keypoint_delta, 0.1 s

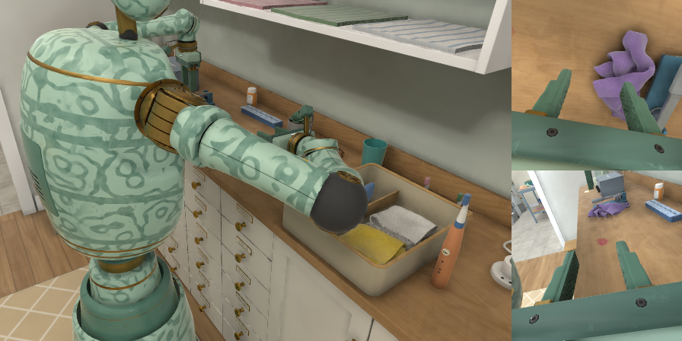R 51 429 960, -52 14 84, 85 -1 53, 46. L -225 439 1386, 0 100 -1, -51 1 86, 60. Base. Camera 600, 2 49 87, 100 -3 0

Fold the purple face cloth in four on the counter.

R500500500 L508504504494498498497501510 B500500500
